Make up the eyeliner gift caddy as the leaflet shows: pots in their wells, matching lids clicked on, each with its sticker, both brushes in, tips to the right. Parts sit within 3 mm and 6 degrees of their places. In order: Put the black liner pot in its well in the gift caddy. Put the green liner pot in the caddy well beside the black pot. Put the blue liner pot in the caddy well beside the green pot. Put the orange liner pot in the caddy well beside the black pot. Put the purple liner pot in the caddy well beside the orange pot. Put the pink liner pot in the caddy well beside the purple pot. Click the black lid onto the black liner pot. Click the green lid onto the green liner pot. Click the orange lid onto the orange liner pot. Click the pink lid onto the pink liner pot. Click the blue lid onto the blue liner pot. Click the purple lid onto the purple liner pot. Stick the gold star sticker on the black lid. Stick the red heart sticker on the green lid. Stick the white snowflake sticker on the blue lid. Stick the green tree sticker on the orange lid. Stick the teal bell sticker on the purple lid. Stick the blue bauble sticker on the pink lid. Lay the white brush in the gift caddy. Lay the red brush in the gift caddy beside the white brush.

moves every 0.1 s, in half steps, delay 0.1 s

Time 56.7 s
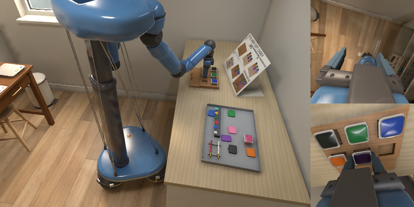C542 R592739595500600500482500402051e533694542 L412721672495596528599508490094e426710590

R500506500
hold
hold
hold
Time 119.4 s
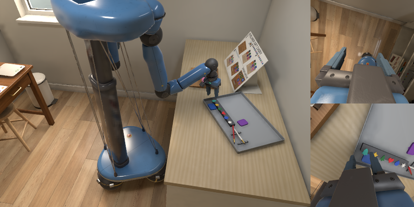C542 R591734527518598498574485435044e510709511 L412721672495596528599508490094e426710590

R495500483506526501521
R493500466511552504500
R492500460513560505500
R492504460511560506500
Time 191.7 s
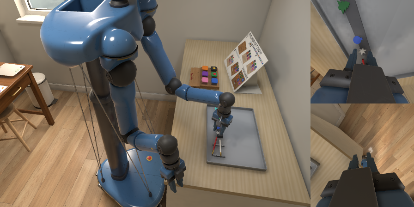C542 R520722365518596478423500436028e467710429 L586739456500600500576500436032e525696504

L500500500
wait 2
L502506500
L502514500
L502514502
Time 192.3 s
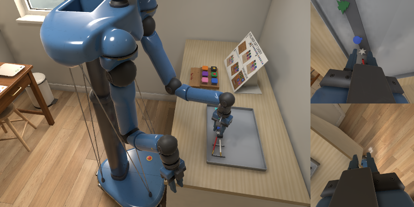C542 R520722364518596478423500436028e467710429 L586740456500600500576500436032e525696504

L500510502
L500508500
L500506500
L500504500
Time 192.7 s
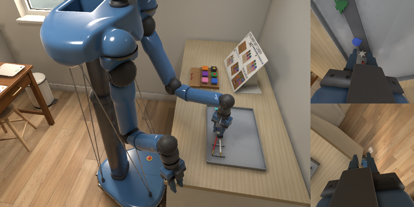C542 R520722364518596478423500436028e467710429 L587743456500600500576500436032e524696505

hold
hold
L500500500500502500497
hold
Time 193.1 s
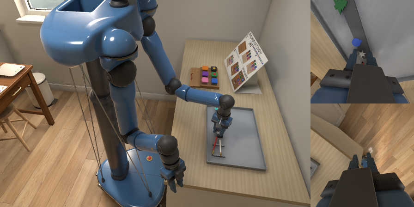C542 R520722364518596478423500436028e467710429 L587743456500600500576500436032e524696505

hold
hold
L500500500500500500497
hold
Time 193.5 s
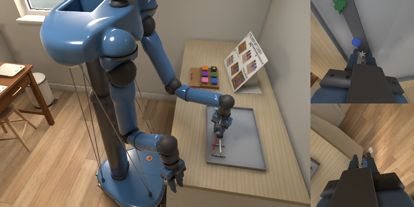C542 R520722364518596478423500436028e467710429 L587743456500600500576500435029e524696505

L500500500500500500497
hold
hold
L498500500500500500497
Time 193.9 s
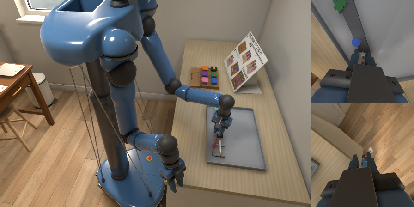C542 R520722364518596478423500436028e467710429 L587743456500600500576500435024e524696505

hold
hold
hold
L500492502
L499480504500500500497
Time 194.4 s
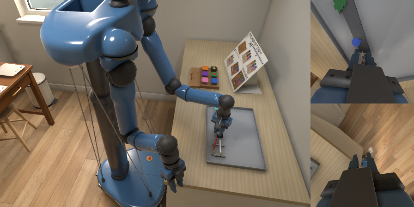C542 R520722364518596478423500436028e467710429 L587743456500600500576500435023e524696505

L502462519
L508450540
L511460574498500498500
L513480603
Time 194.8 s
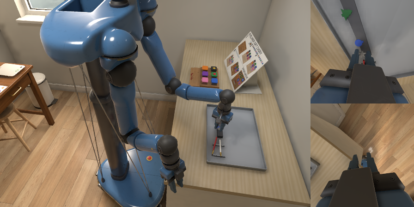C542 R520722364518596478423500436028e467710429 L587736461500600500576500435022e525696506

L516494618499500496500
L517498622497500493500
L516500620499500494500
L516500618501500494500
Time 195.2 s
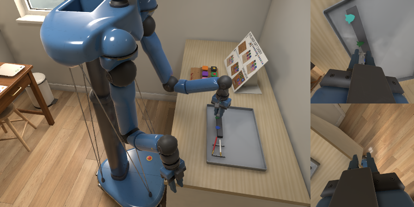C542 R520722365518596478423500436028e467710429 L591733485504600498576496435022e521701518

L516502618
L516502618503498496500
L516500618
L518500620504500499500
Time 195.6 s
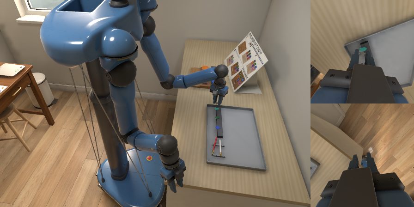C542 R520722364518596478423500436028e467710429 L595733511507600498576493435022e518704528

L516500620504500501500
L516500618504500503500
L518500618503500505500
L518500618503500507500
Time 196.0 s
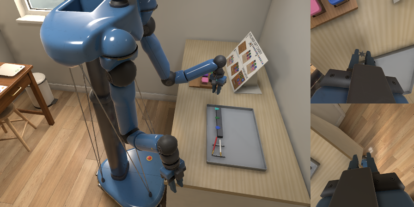C542 R520722364518596478423500436028e467710429 L599733537507600499576495435022e520703535

L517498614501500506500
L515500605500500508500
L512502588
L510502570
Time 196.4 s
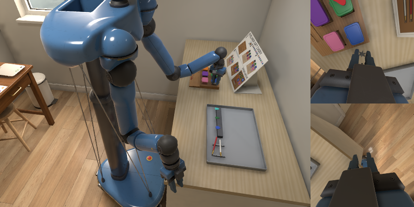C542 R520722364518596478423500436028e467710429 L603733561501600500576499435022e528699544

L507504544
L503504525
L500504510
hold
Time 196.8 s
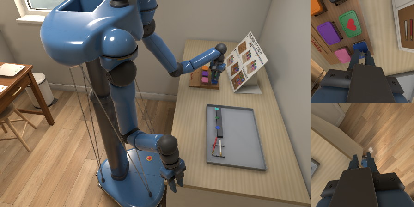C542 R520722365518596478423500436028e467710429 L605734572500600500576500435022e531697549

hold
hold
hold
L500504500500498500500
L500510500500496502500
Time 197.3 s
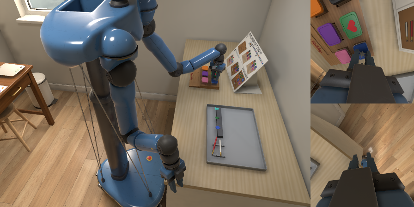C542 R520722364518596478423500436028e467710429 L605735573500600500576500435022e531697549

L500510500500496502500
L500506500
L498504500
L498502500500500500509
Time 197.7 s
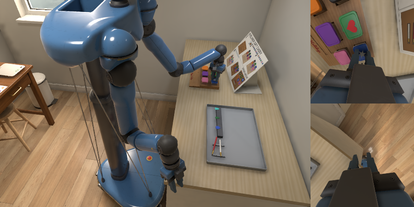C542 R520722364518596478423500436028e467710429 L605737573500600500578500437022e531697549

L500500500
hold
hold
hold
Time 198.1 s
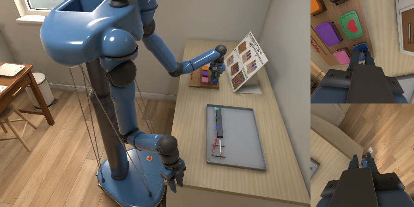C542 R520722364518596478423500436028e467710429 L605737573500600500578500437027e531697549

hold
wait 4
L500494500
L500488500500500500469
L500490500
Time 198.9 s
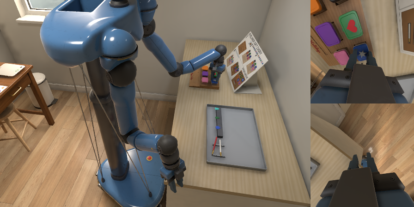C542 R520722364518596478423500436028e467710429 L605736573500600500578500437031e531697549

hold
hold
hold
hold
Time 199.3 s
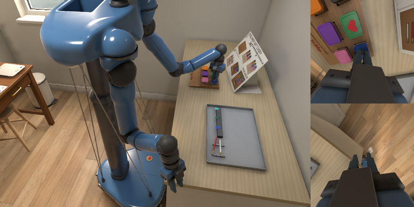C542 R520722364518596478423500436028e467710429 L605735573500600500578500437003e531697549

hold
L500502500
L500506500
L500510500
L500510500
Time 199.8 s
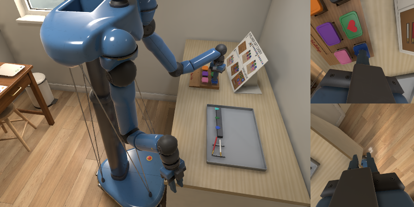C542 R520722364518596478423500436028e467710429 L605736573500600500578500437000e531697549

hold
L500508500
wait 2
L500500500
L499492496500500500535
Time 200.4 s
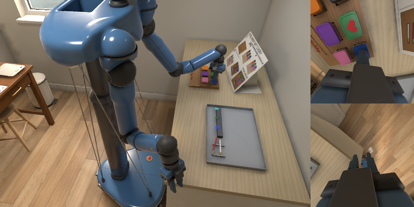C542 R519722364518596478423500436028e467710429 L605736573500600500578500437000e531697549

L496484471500496500500
L492478441500490498500
L488482412501484494500
L486492393500480492500
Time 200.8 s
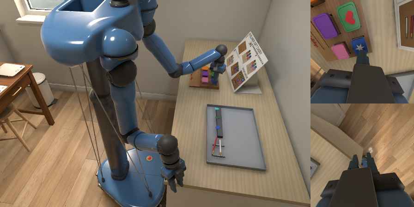C542 R520722365518596478423500436028e467710429 L604734566500600500580500440005e530698546

L483498386500480492500
L485500387497480493500
L485500387497480495500
L485500387496480497500
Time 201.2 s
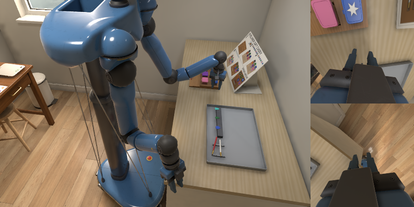C542 R519722364518596478423500436028e467710429 L600732542506600501588495453035e522703537

L485500385494480499500
L485500385494480501500
L485500385496480501500
L487500387495480503500
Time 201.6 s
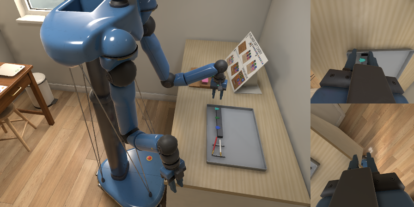C542 R520722364518596478423500436028e467710429 L596733517508600499594493467035e519704529

L488502393497480505500
L486508401498482508500
L490520422500490508500
L493528447502496509500
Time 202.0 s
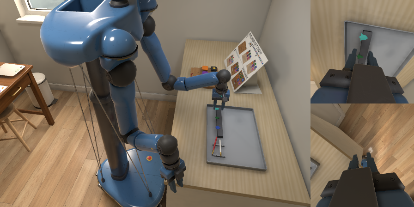C542 R520722364518596478423500436028e467710429 L593734493504600499598496481035e521702521

L496528471
L500520490
L498512500
hold
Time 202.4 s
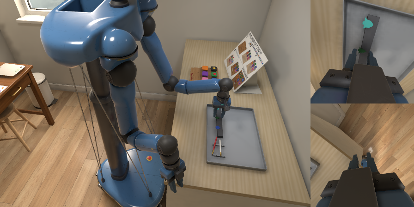C542 R520722364518596478423500436028e467710429 L592739485500600500599500483035e522701518

L500500500
hold
hold
hold
L500510500
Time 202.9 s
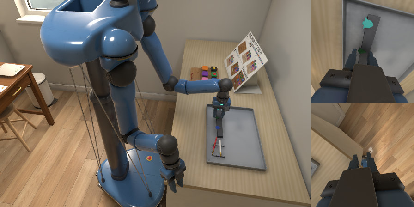C542 R520722364518596478423500436028e467710429 L592740485500600500599500483035e522701518

L500520500500502500500
L500516502
L500508500
L500504500
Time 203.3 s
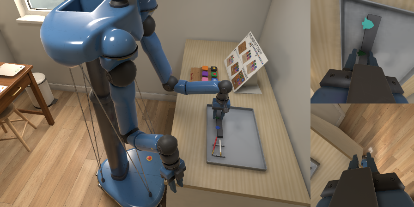C542 R520722364518596478423500436028e467710429 L592743486500600500598500482035e521701518

L500502500
hold
L500500500500500500497
hold
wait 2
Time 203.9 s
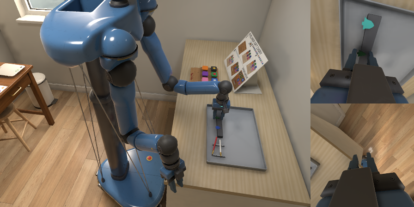C542 R520722364518596478423500436028e467710429 L592743486500600500598500482034e521701518

L500500500500500500497
hold
L500500500500500500497
hold
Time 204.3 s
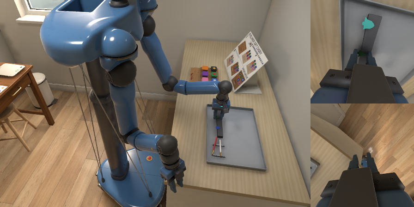C542 R520722364518596478423500436028e467710429 L592743485500600500598500482029e521701518

L500500500500500500497
hold
hold
L500492500500500500497
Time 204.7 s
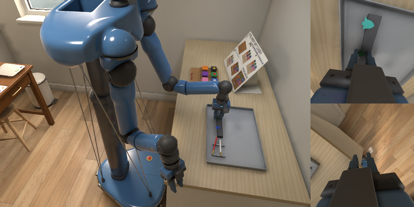C542 R520722364518596478423500436028e467710429 L592743485500600500598500482026e521701518

L499480504
L499460522498500498500
L500448547497500493500
L501462584496500491500
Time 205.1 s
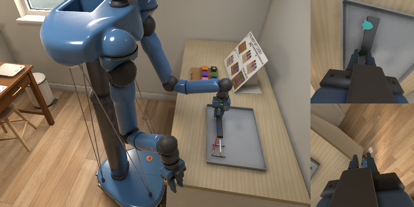C542 R520722364518596478423500436028e467710429 L592739487501600500598499482025e521702519

L501482615498500489500
L500494629502500492500
L502498629503500495500
L502500629
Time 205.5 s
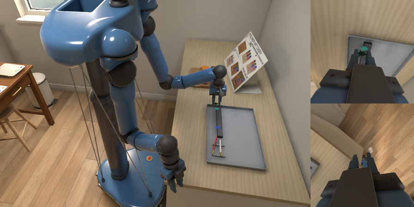C542 R520722365518596478423500436028e467710429 L593733510508600498598492482025e516705528

L502502629504500499500
L502502629
L502502629504500501500
L501500631505500503500
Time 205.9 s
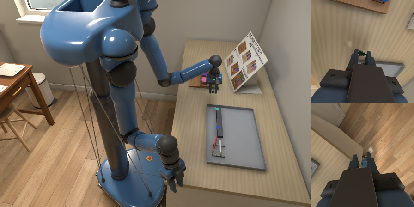C542 R520722364518596478423500436028e467710429 L593733538510600499598490482025e514706536

L501500631505500505500
L501500631503498507500
L502500629500500508500
L502500629498500510500
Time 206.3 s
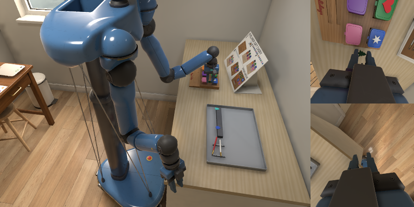C542 R520722364518596478423500436028e467710429 L594733566506600501598494482025e519703544

L502500629498500510500
L502500627
L501500621502500502500
L501502602
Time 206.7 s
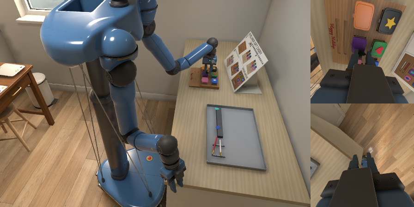C542 R520722364518596478423500436028e467710429 L595733594500600499598500482025e527697557

L500502580
L501504555
L501506533
hold
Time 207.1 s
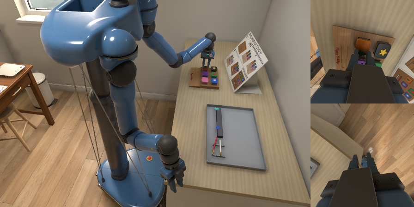C542 R520722365518596478423500436028e467710429 L595734612500600499598500482025e531691567

L499502504
hold
hold
hold
L500504500
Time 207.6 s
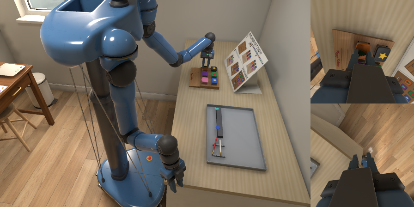C542 R520722364518596478423500436028e467710429 L595735614500600500598500482025e532691568

L500508500
L500508500500498500500
L500506500
hold
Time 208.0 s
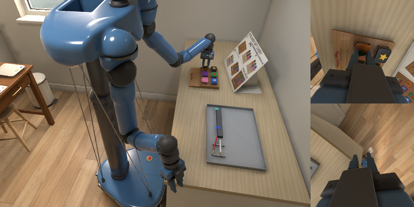C542 R520722364518596478423500436028e467710429 L595736614500600500599500483025e531691568

L500502500500500500509
hold
hold
hold
hold
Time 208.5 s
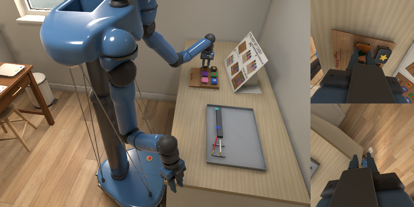C542 R520722364518596478423500436028e467710429 L595737614500600500599500483025e531691567

hold
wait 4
L500494500
L500488500500500500466
L500490500
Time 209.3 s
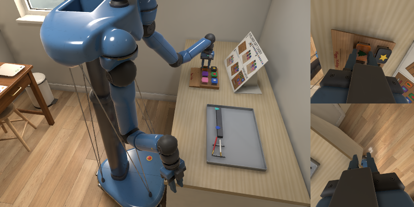C542 R520722364518596478423500436028e467710429 L595736614500600500599500483034e531691567

hold
hold
hold
hold
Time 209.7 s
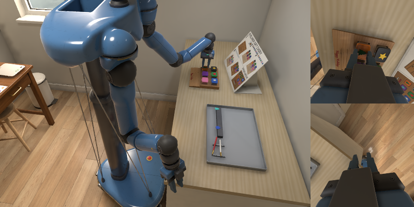C542 R520722364518596478423500436028e467710429 L595735614500600500599500483022e532691568

hold
hold
hold
L500502500
L500506500
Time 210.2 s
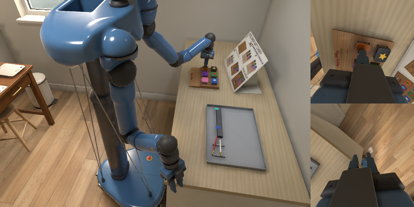C542 R520722364518596478423500436028e467710429 L595735614500600500599500483000e532691568

L500510500
L500510500
hold
L500508500
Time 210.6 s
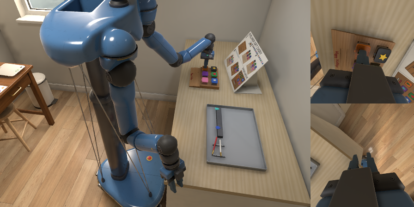C542 R519722364518596478423500436028e467710429 L595736614500600500599500483000e532691568

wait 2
L500500500
L499492494500500500535
L501482467
L501478437
